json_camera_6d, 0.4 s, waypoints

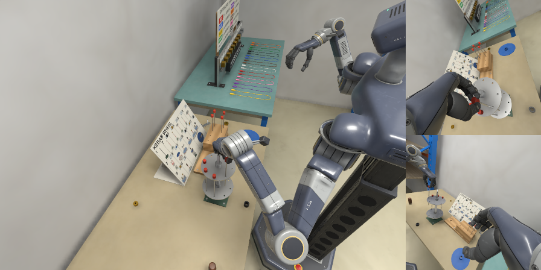R 456 -328 1042, -20 89 40, -97 -14 -18, 50, tips 15 14 124, 21 80 125, 4 79 126, -12 80 122, -28 82 109. L 95 92 840, 3 71 71, 20 69 -70, 7, tips 16 -35 123, 24 -55 125, 6 -58 125, -10 -43 55, -22 -42 51. Base. Camera 1753, -4 -71 -71
{"right": {"position": [0.456, -0.328, 1.042], "rotation": [0.101, 0.426, -0.899, -0.975, -0.139, -0.175], "gripper": 0.050, "thumb": [0.015, 0.014, 0.124], "index": [0.021, 0.080, 0.125], "middle": [0.004, 0.079, 0.126], "ring": [-0.012, 0.080, 0.122], "little": [-0.028, 0.082, 0.109]}, "left": {"position": [0.095, 0.092, 0.840], "rotation": [0.979, -0.160, 0.122, 0.200, 0.690, -0.695], "gripper": 0.007, "thumb": [0.016, -0.035, 0.123], "index": [0.024, -0.055, 0.125], "middle": [0.006, -0.058, 0.125], "ring": [-0.010, -0.043, 0.055], "little": [-0.022, -0.042, 0.051]}, "base": [0.000, 0.000, 0.000]}

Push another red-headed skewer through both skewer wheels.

{"right": {"position": [0.456, -0.329, 1.042], "rotation": [0.101, 0.426, -0.899, -0.975, -0.139, -0.175], "gripper": 0.050, "thumb": [0.015, 0.014, 0.124], "index": [0.021, 0.079, 0.126], "middle": [0.004, 0.079, 0.126], "ring": [-0.012, 0.080, 0.122], "little": [-0.028, 0.082, 0.109]}, "left": {"position": [0.098, 0.129, 0.877], "rotation": [0.980, -0.159, 0.124, 0.200, 0.690, -0.695], "gripper": 0.000, "thumb": [0.015, -0.048, 0.119], "index": [0.022, -0.048, 0.123], "middle": [0.005, -0.050, 0.121], "ring": [-0.010, -0.043, 0.056], "little": [-0.022, -0.042, 0.051]}, "base": [0.000, 0.000, 0.000]}
